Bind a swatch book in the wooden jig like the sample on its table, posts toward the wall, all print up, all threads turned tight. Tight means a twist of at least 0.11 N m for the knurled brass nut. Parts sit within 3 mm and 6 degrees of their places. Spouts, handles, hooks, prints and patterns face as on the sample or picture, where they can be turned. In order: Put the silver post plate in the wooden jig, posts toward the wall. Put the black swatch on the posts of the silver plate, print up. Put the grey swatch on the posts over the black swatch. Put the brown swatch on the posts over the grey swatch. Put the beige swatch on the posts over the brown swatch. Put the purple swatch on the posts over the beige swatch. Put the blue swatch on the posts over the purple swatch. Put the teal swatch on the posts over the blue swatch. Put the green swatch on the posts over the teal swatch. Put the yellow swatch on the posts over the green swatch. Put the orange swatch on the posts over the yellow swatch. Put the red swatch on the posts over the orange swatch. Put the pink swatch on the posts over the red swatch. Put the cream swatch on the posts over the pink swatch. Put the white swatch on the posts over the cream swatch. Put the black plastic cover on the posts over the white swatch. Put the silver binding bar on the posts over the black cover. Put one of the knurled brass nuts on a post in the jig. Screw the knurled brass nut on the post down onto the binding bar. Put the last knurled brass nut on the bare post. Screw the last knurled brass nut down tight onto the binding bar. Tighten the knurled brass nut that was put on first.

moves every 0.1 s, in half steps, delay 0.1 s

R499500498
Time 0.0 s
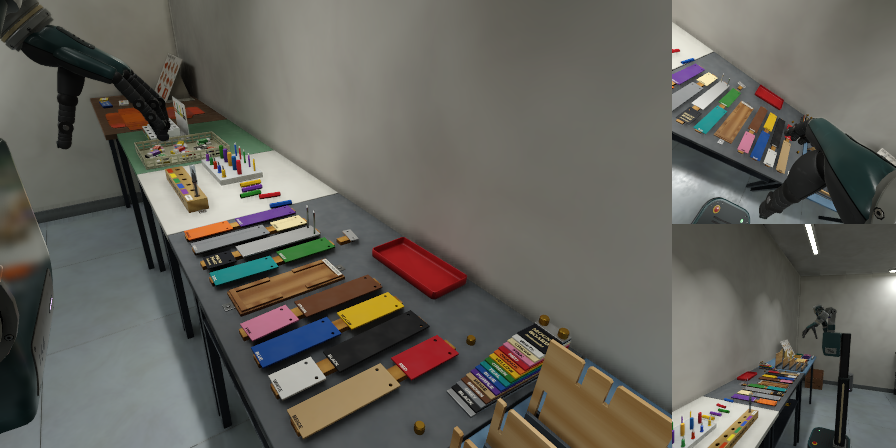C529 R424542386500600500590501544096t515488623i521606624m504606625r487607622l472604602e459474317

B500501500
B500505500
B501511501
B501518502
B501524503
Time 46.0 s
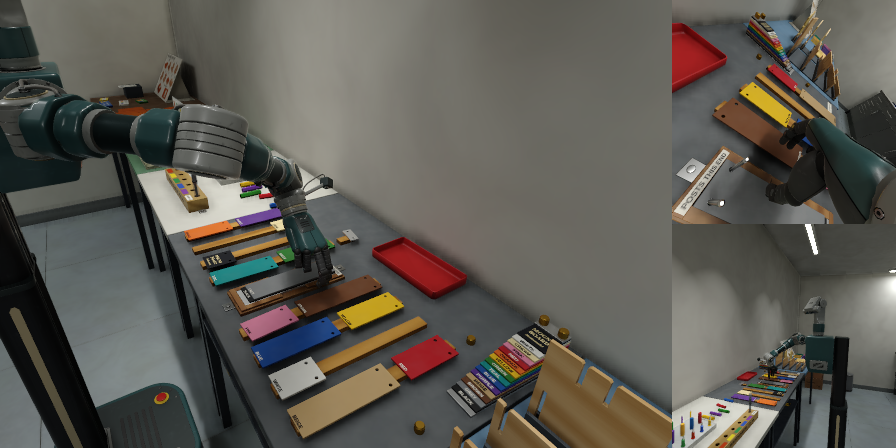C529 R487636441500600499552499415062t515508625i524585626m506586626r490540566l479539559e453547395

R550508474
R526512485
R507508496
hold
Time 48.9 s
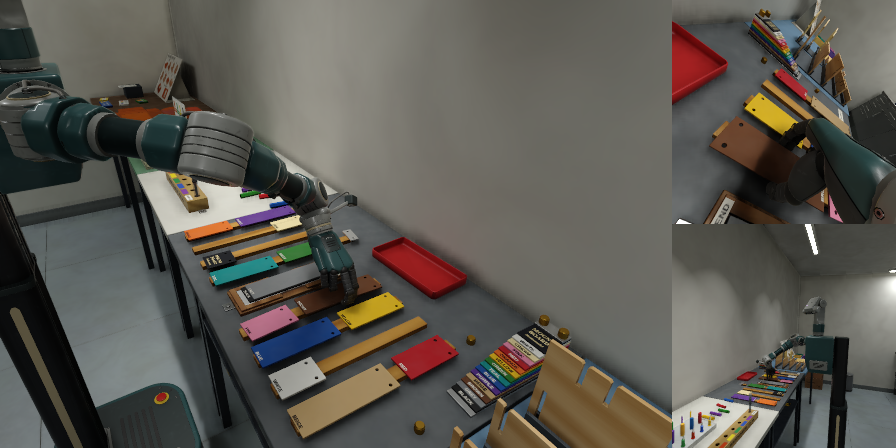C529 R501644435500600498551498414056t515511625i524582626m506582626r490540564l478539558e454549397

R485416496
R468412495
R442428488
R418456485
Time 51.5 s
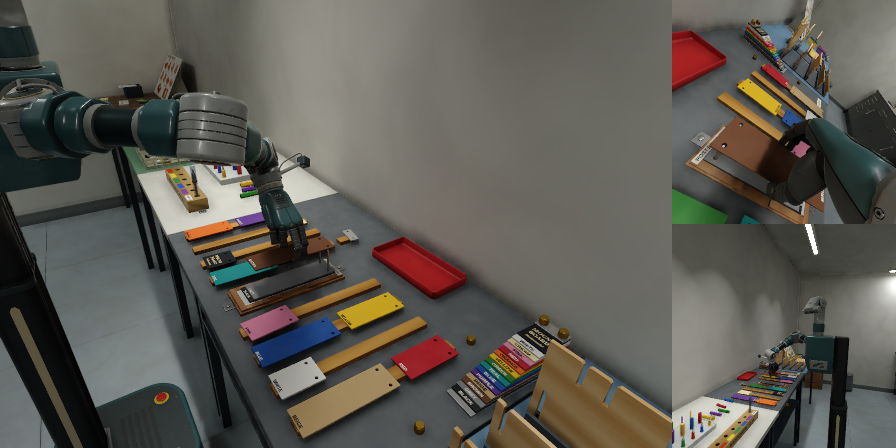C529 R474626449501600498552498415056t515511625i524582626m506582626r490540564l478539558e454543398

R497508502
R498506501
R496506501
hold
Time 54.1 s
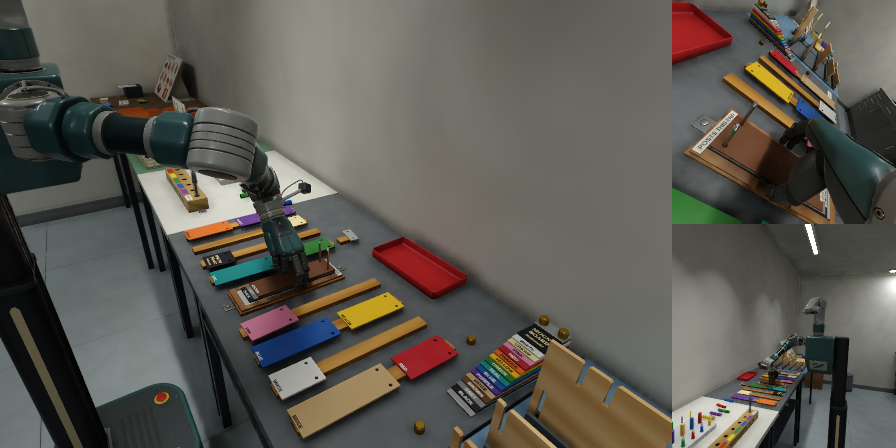C529 R474643449501600498552498415062t515508625i524585626m506585626r490540565l478539559e456550403

Rr500500501
R497496499
R499482498
R501466490
R511464462
R522474428
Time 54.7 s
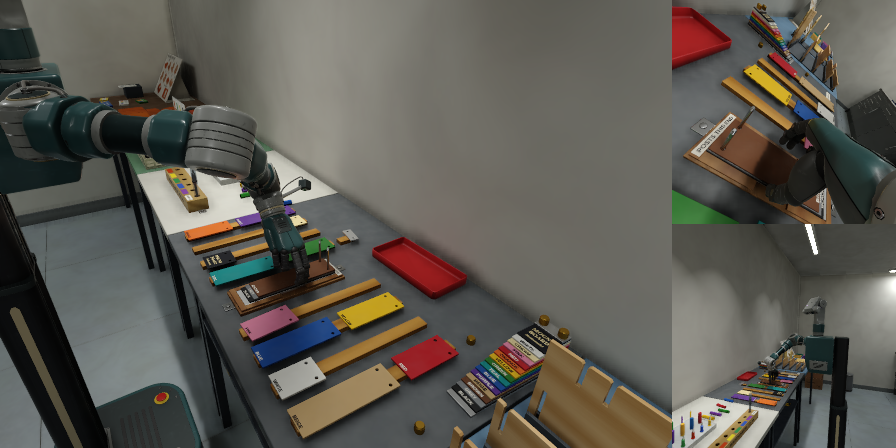C529 R475639448501600498552498415062t515508625i524585626m506585626r490540566l479539559e455548401

R530488404
R533494397e458508403
R533498394e452512409
R535498393e452508419
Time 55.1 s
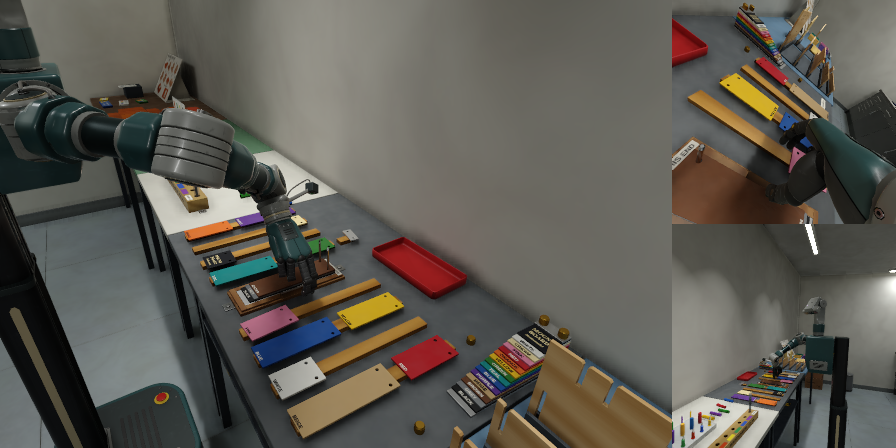C529 R479636433500600499552499415062t515508625i524585626m506585626r490540566l479539559e448547384

R534500396
R534498396
R533498394499502498500
R534498396
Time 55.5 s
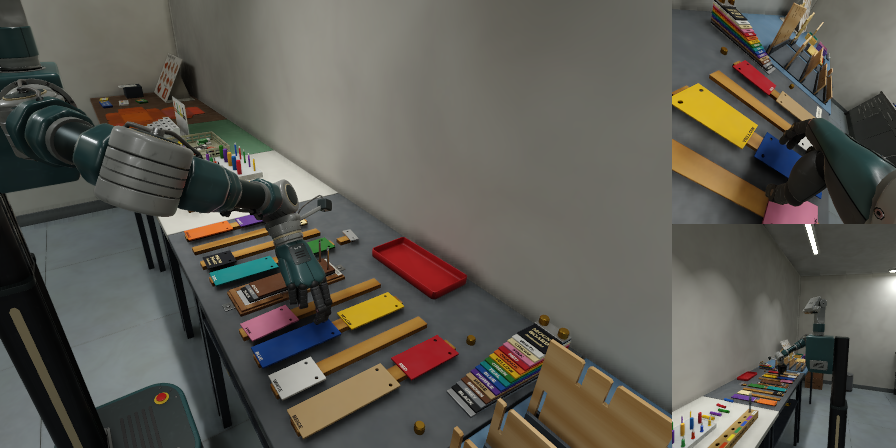C529 R488636409500600499552499415062t515508625i524585626m506585626r490540566l479539559e438548369

R533498397
R533498397
R531498398
R530500404
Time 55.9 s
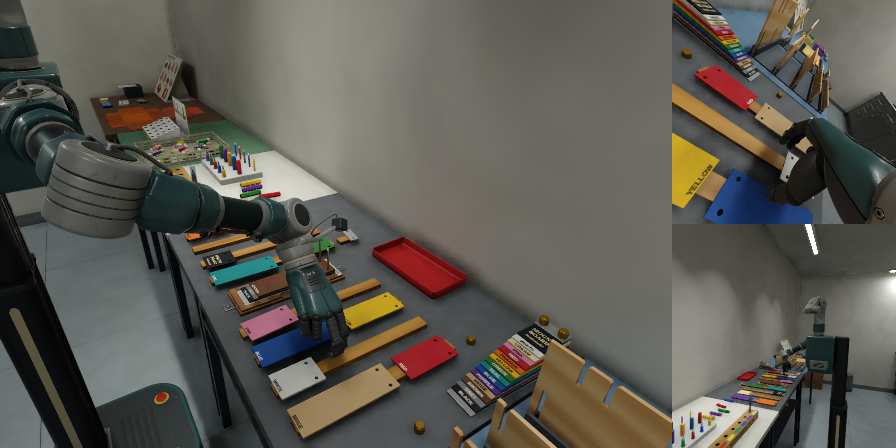C529 R495636388500600499552499414062t515508625i524585626m506585626r490540566l479539559e429549359

R528502412
R525504421
R517506446
R507508471
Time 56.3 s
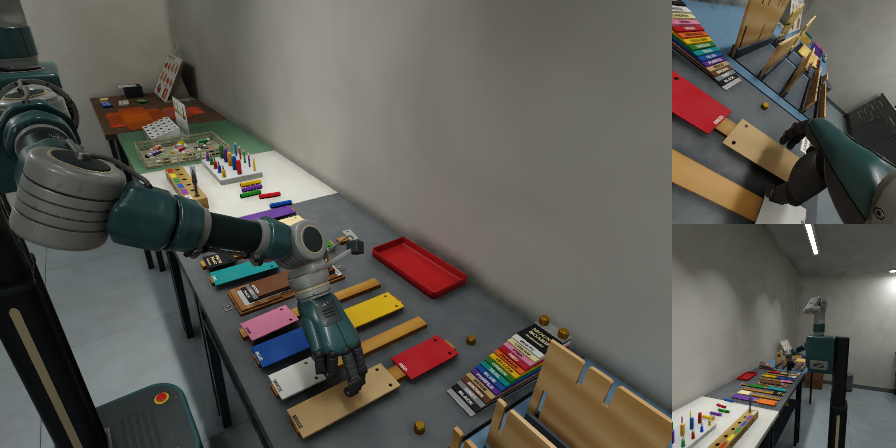C529 R502637370500600499551499414062t515508625i524585626m506585626r490540566l479539559e424550355

R501506490
R499502498
hold
hold
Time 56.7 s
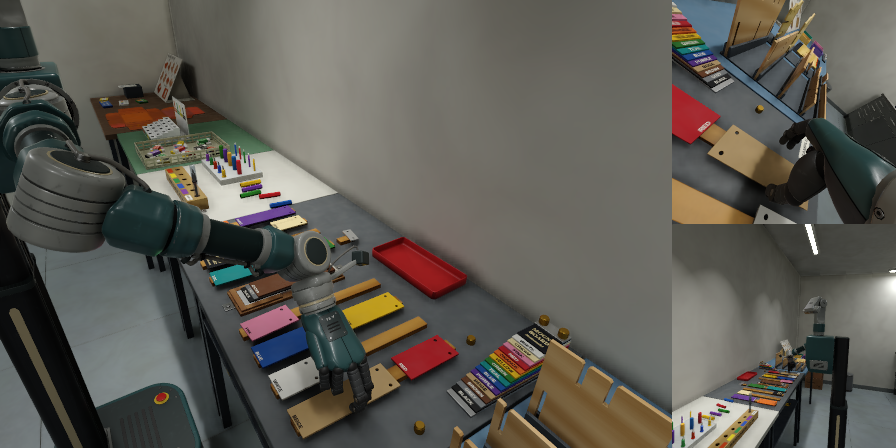C529 R503639365501600499551499414062t515508625i524585626m506585626r490540566l479539559e423550355

hold
R499514506
R500528507498500501500
R499534506
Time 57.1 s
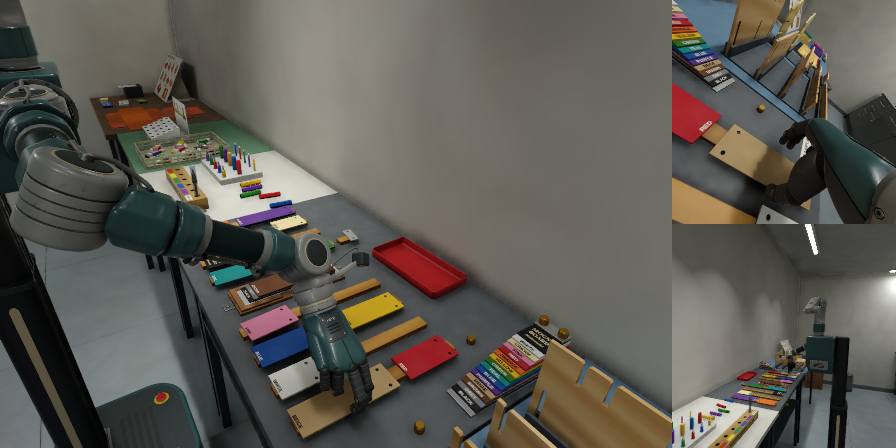C529 R503639366501600499551499414062t515508625i524585626m506585626r490540566l479539559e424550356

R498528504
R496516501
hold
hold
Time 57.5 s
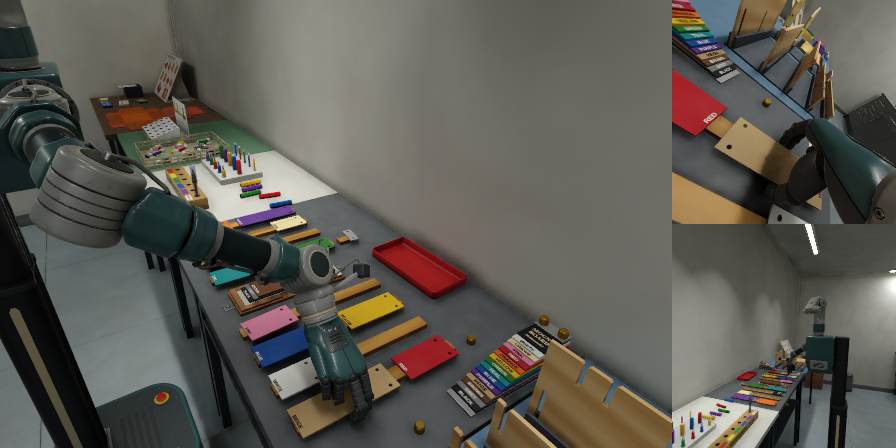C529 R504646366500600498551498414062t515508625i524585626m506585626r490540566l479539559e428551359

Rt500502500i500498500m500497500
Rt500504500i500496500m500495500
Ri500496500m500495500
Rt500504500i500496500m500496500
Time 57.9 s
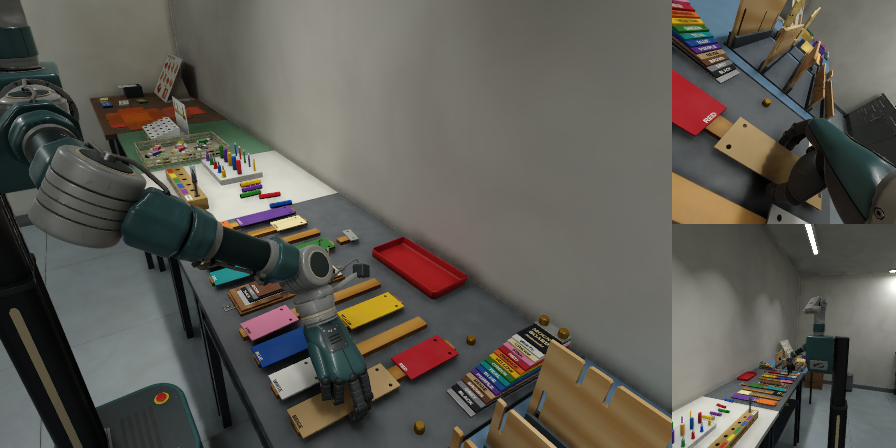C529 R504646366500600498551498414057t515510625i524582626m506582626r490540566l479539559e428551359

Rt500502500i500499500m500499500
Rr500500499l500500499
Ri500501500r500500498
Rl500500498
hold
Ri500499500
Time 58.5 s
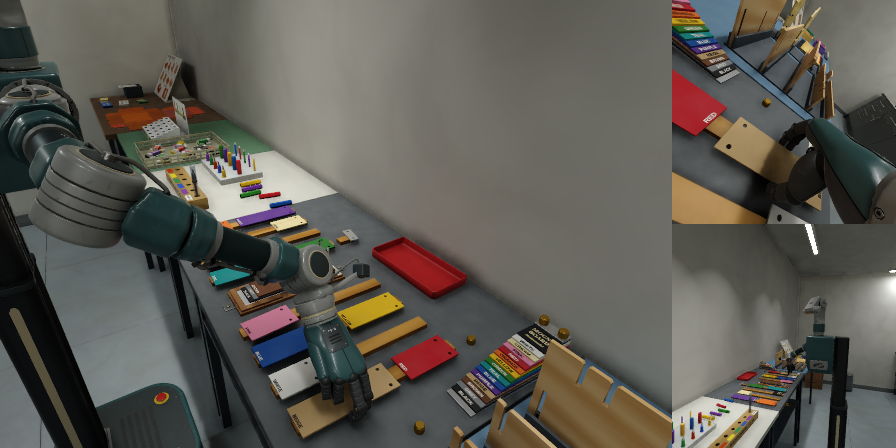C529 R504646366500600498551498414056t515511625i524582626m506582626r490540564l479539557e428551359

Rr500501499
R498494501
R498478501
R497458502
R494432509
R487416520
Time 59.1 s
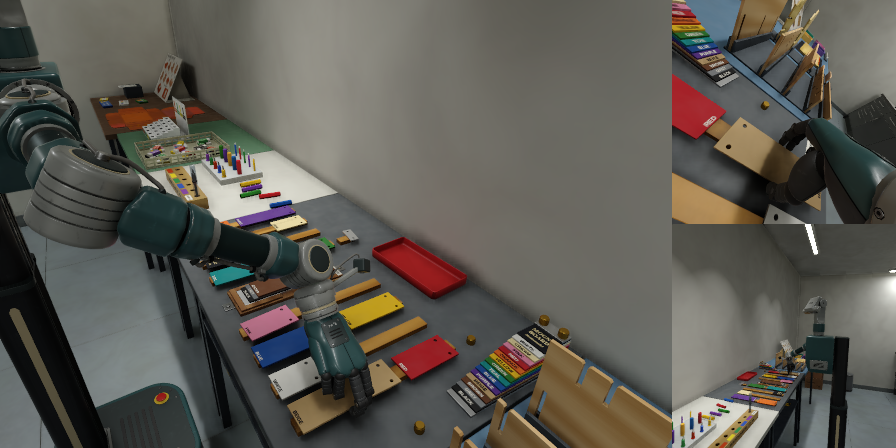C529 R504642367500600498551498414056t515511625i524582626m506582626r490541563l479539557e426550357

R478418546
R466436573
R460456596
R457470605
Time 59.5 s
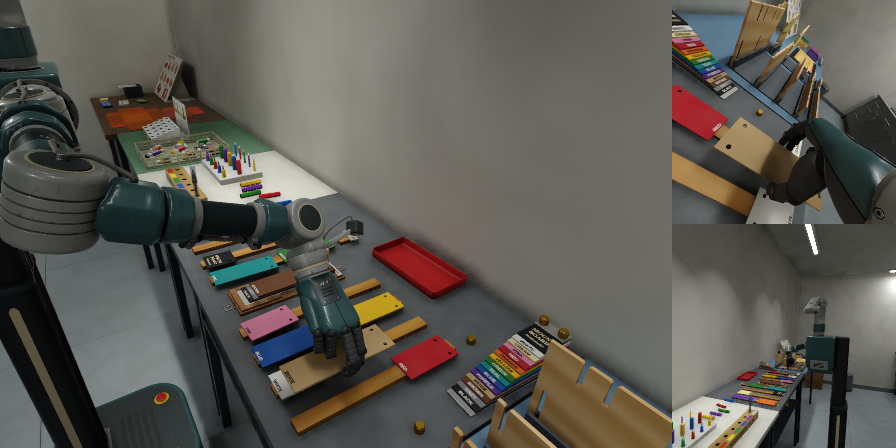C529 R500627375500600498551498414056t515511625i524582626m506582626r490541563l479539557e421549354

R455484609
R454492607
R453496610
R453498610e550492543
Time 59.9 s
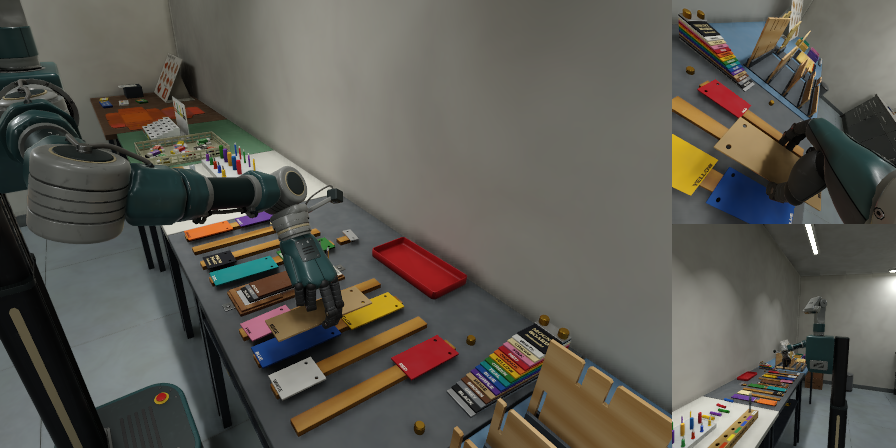C529 R492622393501600497552498414056t515511625i524582626m506582626r490541563l479539557e427549358

R451500611503498501500e554492553
R451500611e557494561
R451500611e558498570
R453498610e556500581
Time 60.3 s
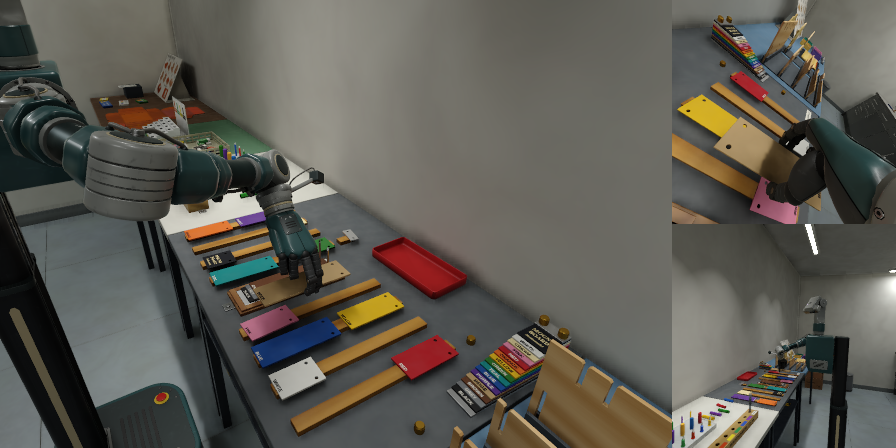C529 R482622418501600498552498415056t515511625i524582626m506582626r490541563l479539557e438547369

R454500605e552500583
R457502598
R466508575
R475512550
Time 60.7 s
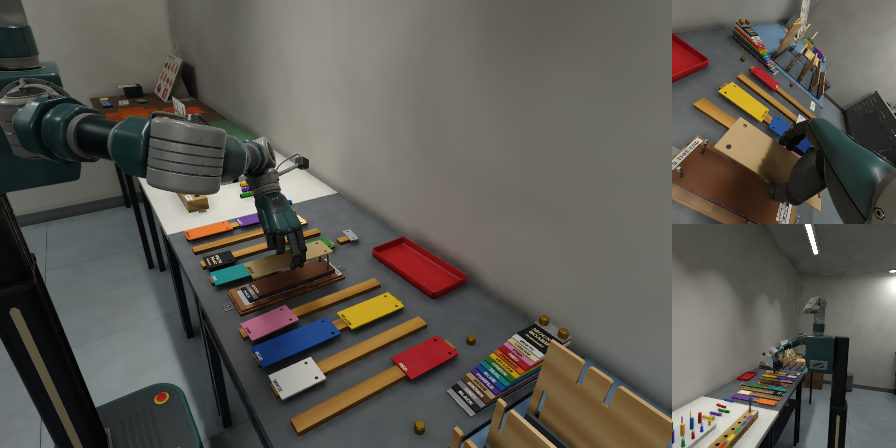C529 R473622440501600498552498415056t515511625i524582626m506582626r490541563l479539557e449547386

R488510522
hold
R498500501
hold
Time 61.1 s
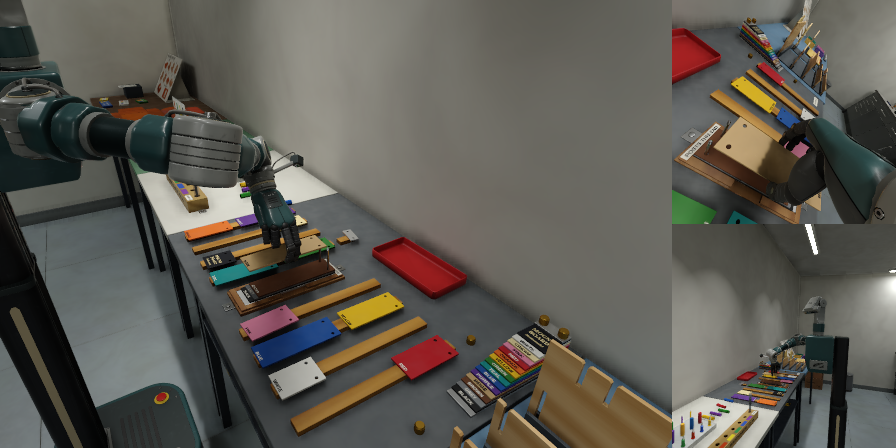C529 R471624446501600498552498415056t515511625i524582626m506582626r490541563l479539557e452549392

hold
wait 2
R507502507
R519504514
R524506518
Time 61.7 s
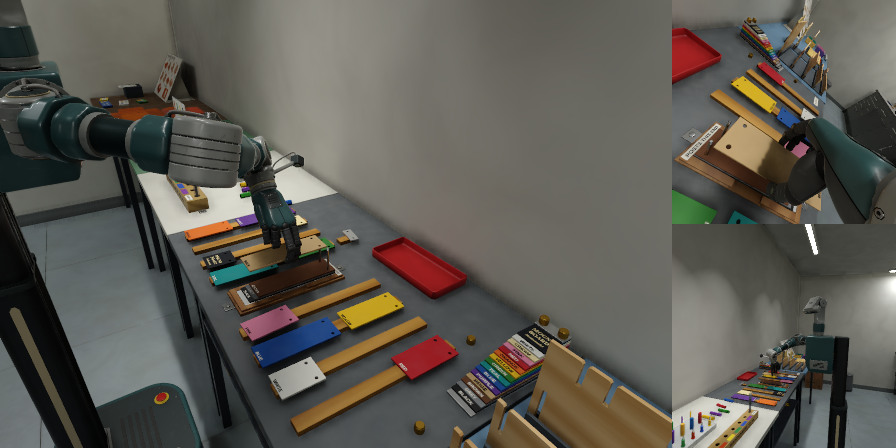C529 R471625447500600498552498415056t515511625i524582626m506582626r490541563l479539557e452549393

R519506514
R508506509
R501506504
R498506501
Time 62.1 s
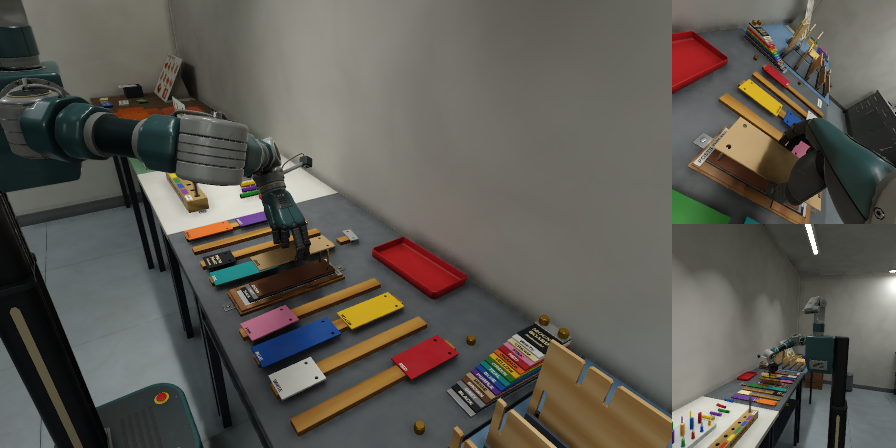C529 R475626449500600498552498415056t515511625i524582626m506582626r490541563l479539557e453549396

R497508499
R497508499
R498508501
R497506502
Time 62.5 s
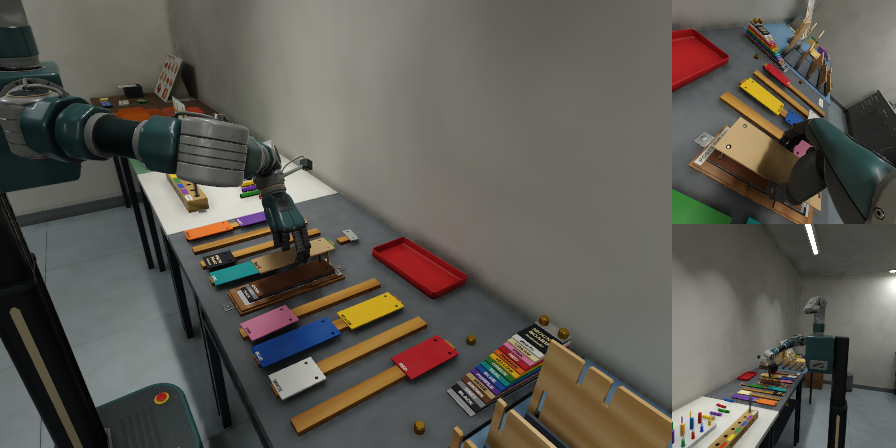C529 R475628449500600498552498415056t515511625i524582626m506582626r490541563l479539557e453550396

R496506501
R496512501
R497520499
R497528499
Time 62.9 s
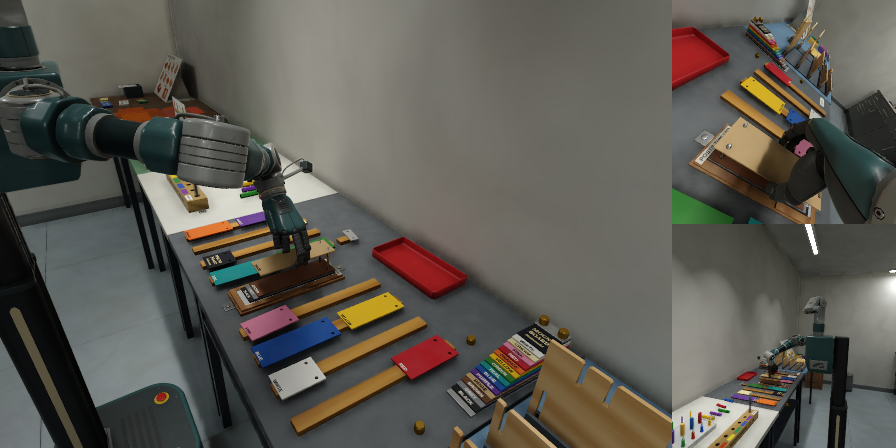C529 R475630449500600498552498415056t515511625i524582626m506582626r490541563l479539557e454551397

R497534499
R497538499
R498536501
R497528502
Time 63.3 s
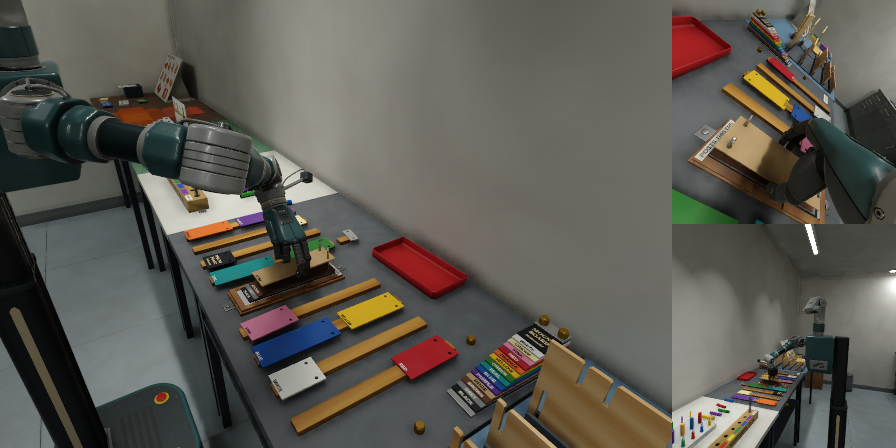C529 R475637449500600498552498415056t515511625i524582626m506582626r490541563l479539557e454554398

R497520502
R496510501t500501500
Rt500499500i500501500m500501500
Rt500498500i500502500
